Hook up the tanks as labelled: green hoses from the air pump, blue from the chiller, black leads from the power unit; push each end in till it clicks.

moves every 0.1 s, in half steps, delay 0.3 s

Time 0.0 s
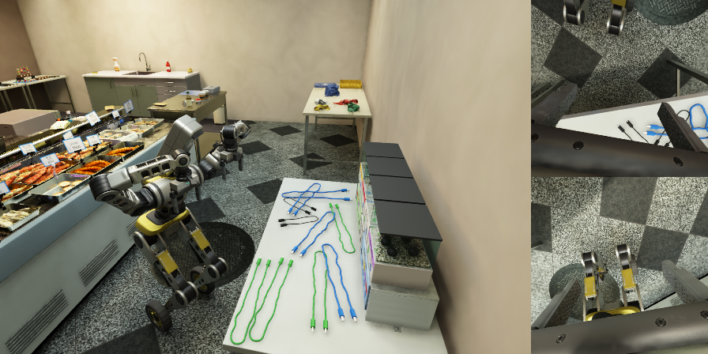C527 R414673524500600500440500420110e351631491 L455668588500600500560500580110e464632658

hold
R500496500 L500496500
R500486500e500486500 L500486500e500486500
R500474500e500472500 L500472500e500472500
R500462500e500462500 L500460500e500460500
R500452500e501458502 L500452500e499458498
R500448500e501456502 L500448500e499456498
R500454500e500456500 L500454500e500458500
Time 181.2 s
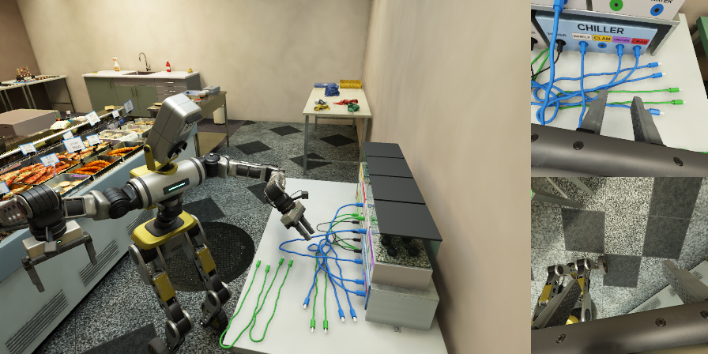C527 R374641393500600500432500426110e320619429 L539680478562574472459500409032e507658563

hold
hold
hold
L487504501500496500500
L475508500500490500500
L466514501500480500500
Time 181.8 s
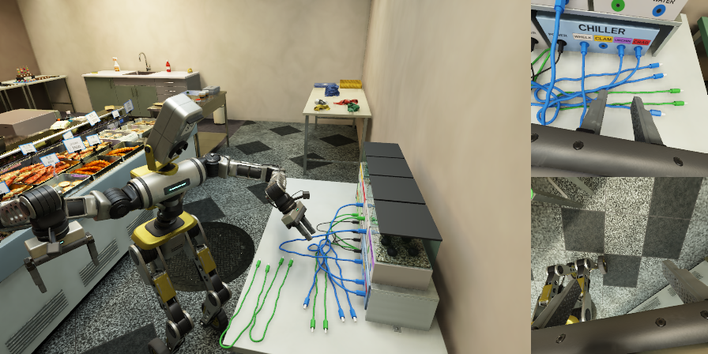C527 R374641393500600500432500426110e321619429 L539680479562574472459500409032e508658564

L464518502500468500500e496500465
L463520500500462500500e497482454
L466518501500460500500e496474452
L466518501500460500500e494474453
L466520501501460502500e491476452
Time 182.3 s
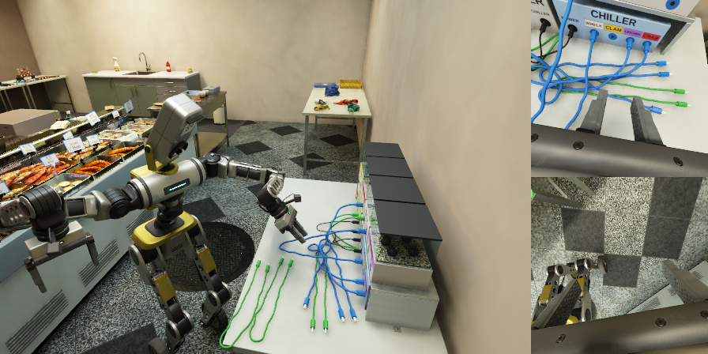C527 R374641393500600500432500426110e321619429 L532683479565574484476499403032e507659559

L469520502501462502500e489476451
L469520502500462500500e487476452
L469522502500460500500e484478452
L468522500500460500500e481480451
L468520500500460500500e480476452
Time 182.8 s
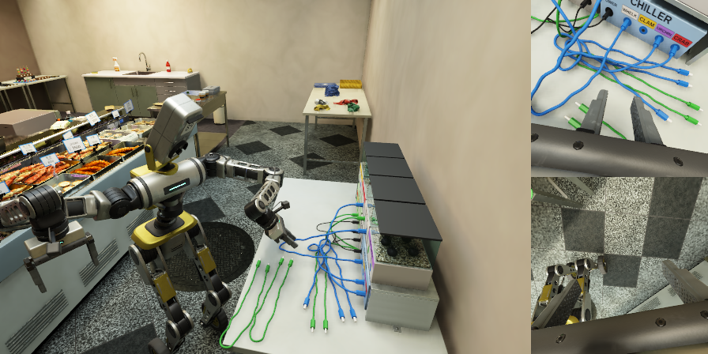C527 R374641393500600500432500426110e320618429 L523688479567574508512500401032e505652546

L469522502501460502500e478482453
L470522501501462502500e478484457
Re502498499 L470522501500462500500e476484458
Re502500499 L469524502498460501500e476486461
L468524500498460501500e474492462
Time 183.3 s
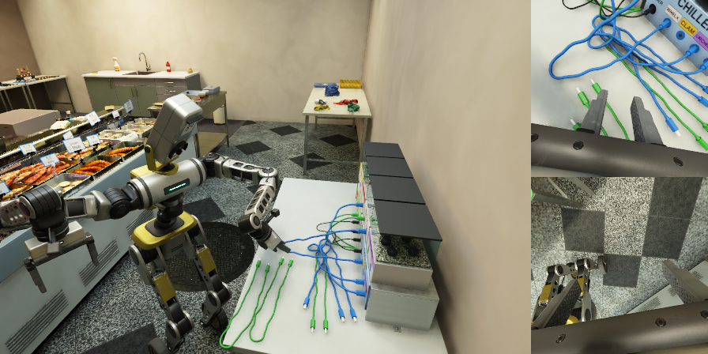C527 R374641393500600500432500426110e321619429 L514695480558574534550500414032e498645531

L470524501500462500500e474494466
L470524501500462500500e473496465
Re498498501 L470524501500460500500e472494467
L470526501501460502500e471498468
L473528501498462501500e476502474
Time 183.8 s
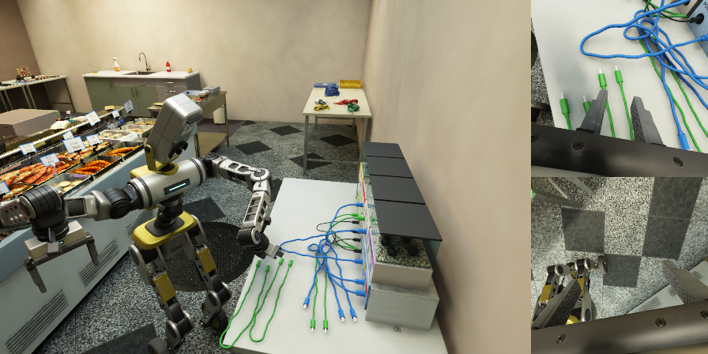C527 R374641393500600500432500426110e321619429 L507700480544574551576500435032e493643523

L475528500498462501500e477504479
L473532501500462500500e479516480
L472534500500464500500e480524481
L479536500500476500500e487530489
L488532500500490500500e492526493
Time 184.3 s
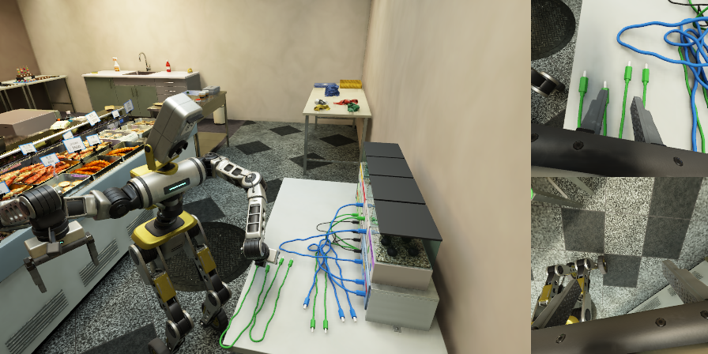C527 R374641393500600500432500426110e320618429 L499709481521574564595500470032e484644514

L494520501e496512497
L498506501500500500500
L500500500
hold
L501502502500500500497
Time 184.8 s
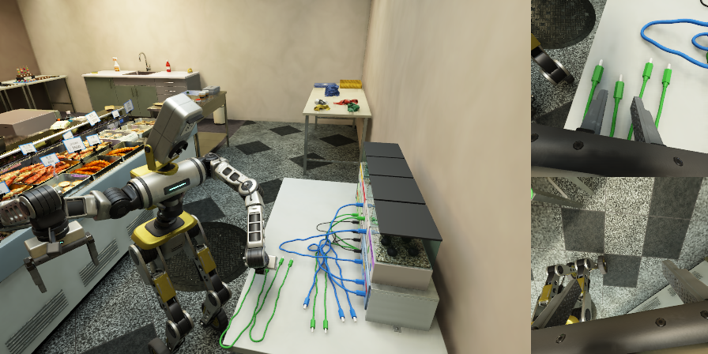C527 R374641393500600500432500426110e320618429 L495715481513574566598500481032e482649512

L501510511
L506520522500498500500
L508538530
L509552532500496500500
L504550523
L501536511
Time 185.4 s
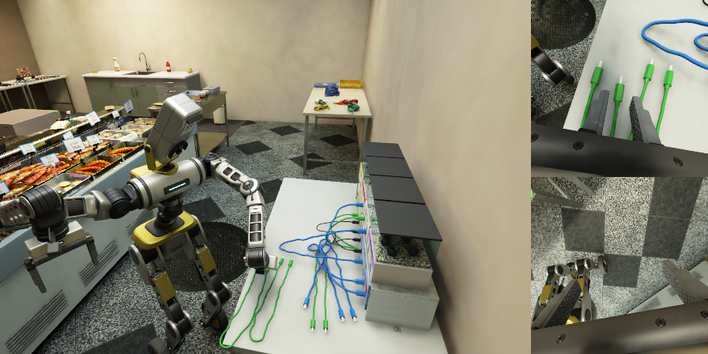C527 R374641393500600500432500426110e320618429 L496717483513574566598500481029e484650514

L501518502
hold
hold
L500504500498500501471
hold
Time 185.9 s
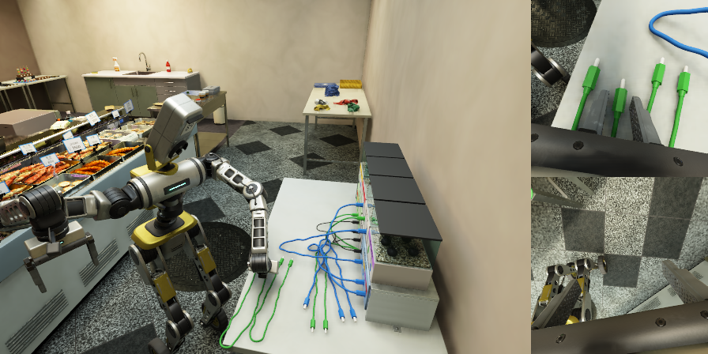C527 R374641393500600500432500426110e320618429 L497727488512574566599500483029e486655516

hold
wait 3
L501490502
L500472504500502500500
L502444508500510500500
L502426512500518500500
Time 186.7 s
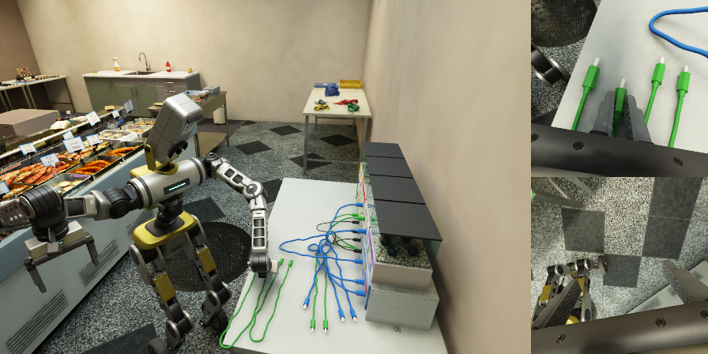C527 R374641393500600500432500426110e320618429 L497727488511574566599500483014e486655516

L501420513500526500500
L500426516500532500500e513420523
L502430515502536499500e506420522
L503430517503536501500e506430527
L501432518501536502500
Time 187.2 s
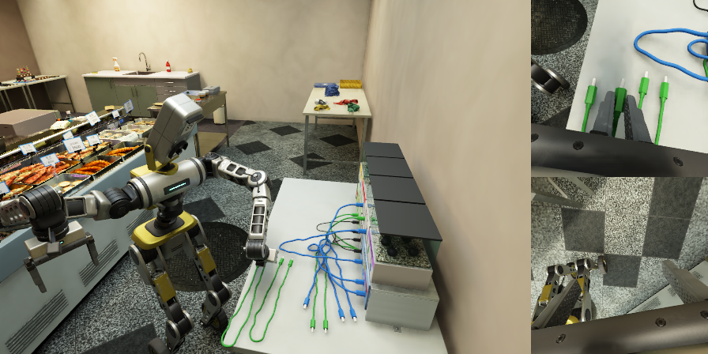C527 R374641393500600500432500426110e320618429 L497713490520575563596500471014e491643521

L501432518500536500500e501430534
L501432518500538500500e492422534
L502432520502538499500
L503432521500536500500
L503432521500536500500
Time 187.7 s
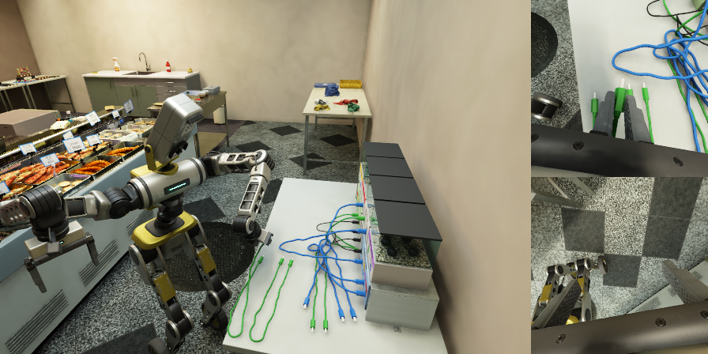C527 R374641393500600500432500426110e320618429 L498694495540575553580500440014e493623529

L504434523500536500500
L504434523502536499500
L505436525502536499500
L507436528500536500500
L509438532500536500500
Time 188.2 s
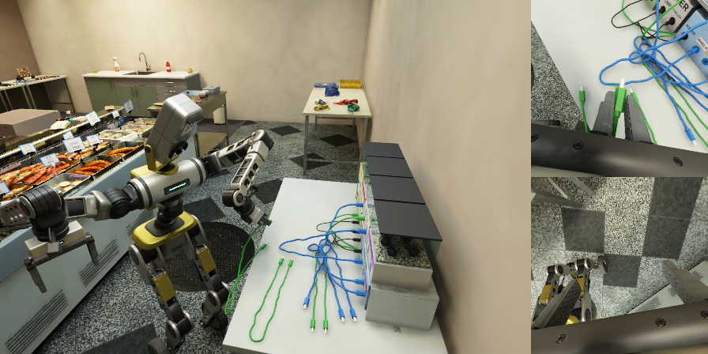C527 R374641393500600500432500426110e321618429 L498676500556574536555499416014e493608542

L510438534500536500500
L514442538500536500500
L518446540500536500500e498502602
L523456545503534501500e498514602
L525466544502532499500
